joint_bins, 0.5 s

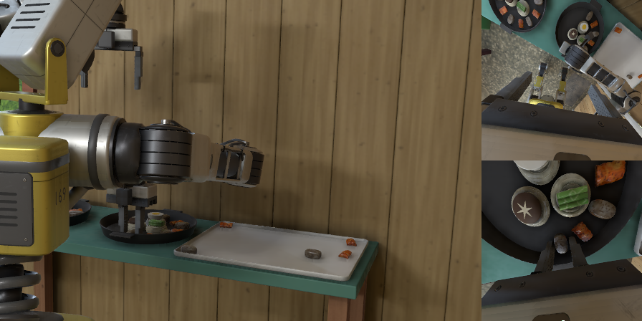R joints 77 27 -82 98 -101 94 -93, 432 -72 19, -1 0 -100, -29 -96 0, 29. L joints 132 0 -92 57 128 -110 64, 402 -31 372, 0 0 -100, 0 -100 0, 110. Torso joints 337. Base. Camera -944 -415 422, 99 6 -16, 7 -100 3

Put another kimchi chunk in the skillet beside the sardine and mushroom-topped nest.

139 151 138 147 142 140 124 67 128 128 128 128 128 128 128 255 128 128 128 128
